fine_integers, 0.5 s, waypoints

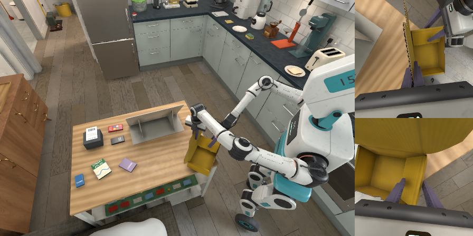R 515 55 818, 24 28 -93, 14 -96 -25, 55. L 607 161 965, -6 -1 -100, -100 -6 6, 3. Base. Camera 411 791 1913, 30 -57 -76, -87 -49 2
51529,5530,81822,-28400,-1470,-3815,5530,60725,16099,96481,22532,-21165,-506,258,0,0,0

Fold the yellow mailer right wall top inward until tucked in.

51821,5149,79935,-30897,-1047,-4349,5511,60666,16109,95080,22553,-21062,-644,8,-1,-5,0
